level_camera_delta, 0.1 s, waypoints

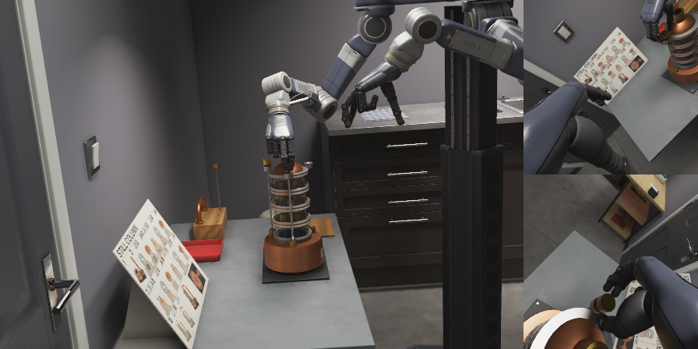R 41 417 1757, 0 100 1, 0 1 -100, 32, tips 15 23 125, 23 70 125, 6 70 125, -10 41 66, -22 39 59. L 238 262 1466, 0 100 0, 96 0 -28, 96, tips 15 12 123, 24 -106 124, 6 -106 125, -10 -41 66, -21 -39 60. Base. Camera 753, -2 24 97, 100 8 0

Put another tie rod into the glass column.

R500499500499422499501t500499500i500500500m500500500r500500500l500500500 L500500500500499500500t500500499i500500500m500500500r500500499l500500500
